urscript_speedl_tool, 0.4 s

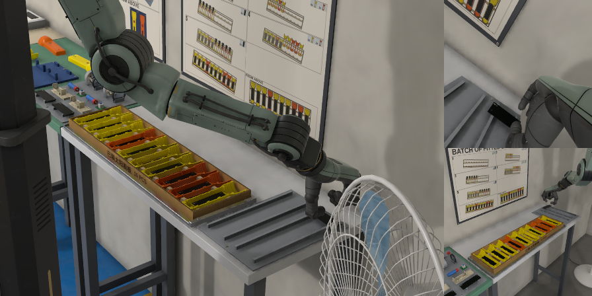R 250 837 1329, 9 100 2, 82 -8 56, 16, tips 22 32 129, 23 81 131, 8 52 89, -13 48 79. Base. Camera 870, 1 46 89, 100 -2 0

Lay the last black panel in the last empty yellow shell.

speedl(in_tool([0.002, -0.002, 0.064, -0.02, -0.01, 0.00]), a=5)
rq_move(220)
set_thumb([0.000, 0.000, 0.000])
set_index([0.000, 0.000, 0.000])
set_middle([0.000, 0.000, 0.000])
set_ring([0.000, 0.000, 0.000])
set_base([0.000, 0.000, 0.000])
